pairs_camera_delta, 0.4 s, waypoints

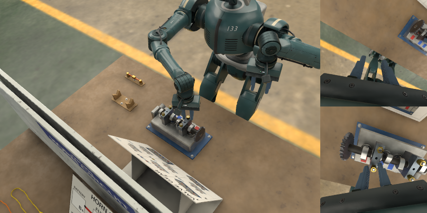R 121 44 1260, 14 63 76, -97 -6 24, 22. L 372 -68 1081, 12 64 76, -90 -24 35, 40. Base. Camera 1141, -14 -64 -76

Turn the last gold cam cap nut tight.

R: position x=+0 y=+0 z=+0 rotation rx=+0.0 ry=+0.0 rz=+0.0 grip=-22 | base forward=+0 left=+0 turn_left=+0.0
